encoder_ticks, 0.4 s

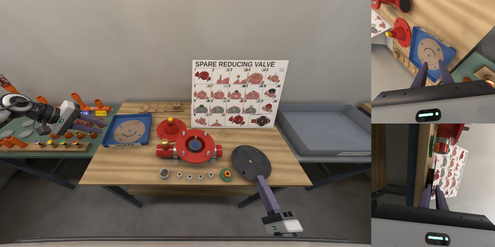R joints 24 62 -118 108 97 95 -133, 318 -304 28, 100 7 -3, 3 0 100, 15. L joints 80 75 -96 82 -61 52 33, 531 400 110, 36 -45 -82, -51 64 -57, 35. Torso joints 396. Base. Head 0 48. Camera 149 0 564, 67 0 -74, 0 -100 0
2321,2753,706,3275,3154,3134,538,15,2960,2899,960,2986,1358,2635,2418,35,396,0,0,2048,2048,2594

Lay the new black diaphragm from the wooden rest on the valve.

2321,2753,706,3275,3154,3134,538,0,2959,2898,961,2983,1360,2636,2416,71,396,0,0,2048,2048,2594
